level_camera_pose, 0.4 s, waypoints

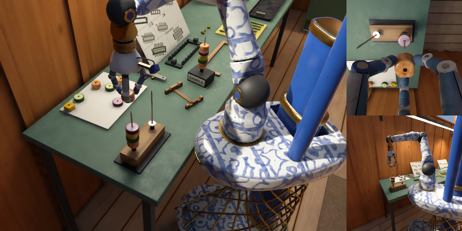R -112 578 722, 0 100 1, -85 0 -53, 32, tips 0 -23 146, 22 13 147, -21 12 146. Base. Camera 1676, 2 68 74, 100 -3 0
R472644430500600501415500447032t500500500i500500500m500500500 B500500500

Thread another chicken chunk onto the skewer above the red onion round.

R473658430500600501415500447018t500509496i488493495m512493495
